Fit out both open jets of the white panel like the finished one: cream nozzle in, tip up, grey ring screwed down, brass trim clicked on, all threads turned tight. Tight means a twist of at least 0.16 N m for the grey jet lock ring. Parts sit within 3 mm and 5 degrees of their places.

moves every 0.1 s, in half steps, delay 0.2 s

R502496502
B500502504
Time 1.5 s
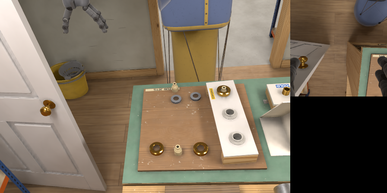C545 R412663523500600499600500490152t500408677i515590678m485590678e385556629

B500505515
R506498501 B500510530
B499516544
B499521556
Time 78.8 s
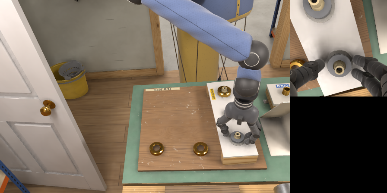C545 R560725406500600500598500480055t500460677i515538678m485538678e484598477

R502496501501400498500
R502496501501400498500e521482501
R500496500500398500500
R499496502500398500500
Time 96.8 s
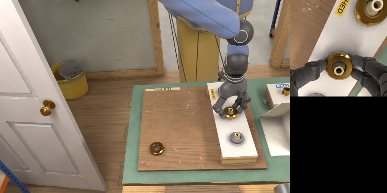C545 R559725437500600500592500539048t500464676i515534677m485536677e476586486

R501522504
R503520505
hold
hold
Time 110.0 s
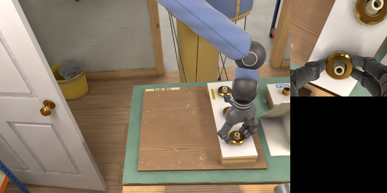C545 R559726406501600500593499538049t500464676i515535677m485536677e489591479

Rt500519495i500487497m500486497
Rt500518495m500487497
Rt500517496i500488498m500488498
Ri500489498
R501496504t500516496
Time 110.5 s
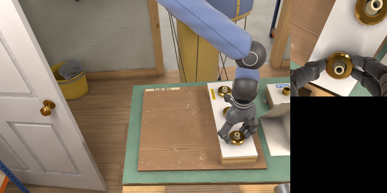C545 R559725406501600500593500538050t500464677i515535678m485536678e489590479

hold
hold
hold
R501496503
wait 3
Rm500489498
Rt500507498i500495499m500495499
R501494504t500499500i500501500m500500501
Rt500498500i500502500m500502500
R501494503t500498500i500503500m500503500
Rt500497500i500504500m500504500
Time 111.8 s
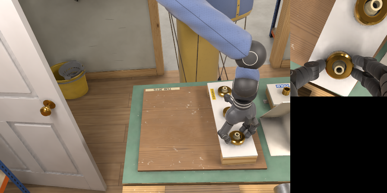C545 R559725406501600500593500538053t500461677i515537678m485538679e489590479

Rt500493500i500506500m500506500
Rt500494500m500504500
Ri500504500
hold
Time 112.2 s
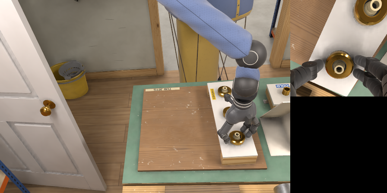C545 R559725406500600500593500538066t500455677i515543678m485543678e489590479

hold
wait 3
R501480503t500495500i500505500m500505500
R501460504t500493500i500507500m500507500
R502436507
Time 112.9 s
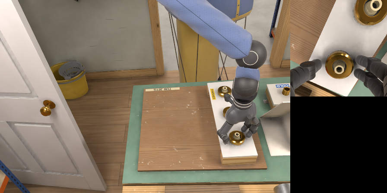C545 R559724406500600500593500538069t500454677i515545678m485544678e489589480

R501422511
R501412523t500499500
R501412540
R499424559
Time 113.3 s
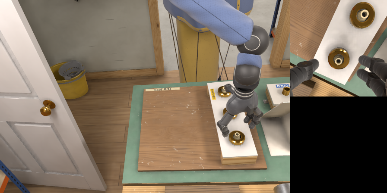C545 R559709408501600499592500538080t500448677i515550678m485550678e487581485

R497440571e467474529
R498456569e466484524
R500468561e475490519
R501480547e483494513
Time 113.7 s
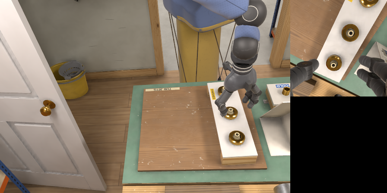C545 R558695421501600499593500538080t500448677i515550678m485550678e479573493

R502484532e491498508
R501490517e497502501
Re501504496
hold
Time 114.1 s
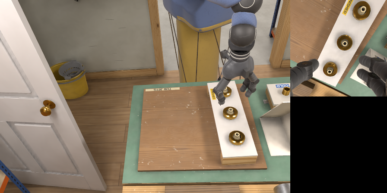C545 R558692428500600499593500538080t500448677i515550678m485550678e476572496

R501498504
hold
hold
hold
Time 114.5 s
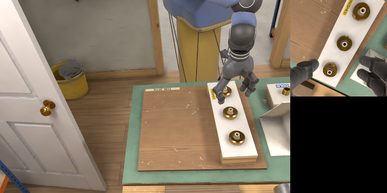C545 R558692428500600500593500538080t500448677i515550678m485550678e476572496

hold
hold
hold
hold
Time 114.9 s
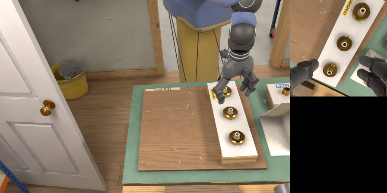C545 R558692428500600500593500538080t500448677i515550678m485550678e476572496

hold
hold
hold
hold
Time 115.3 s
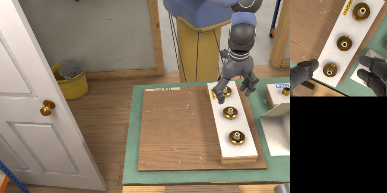C545 R558692428500600500593500538080t500448677i515550678m485550678e476572496

done
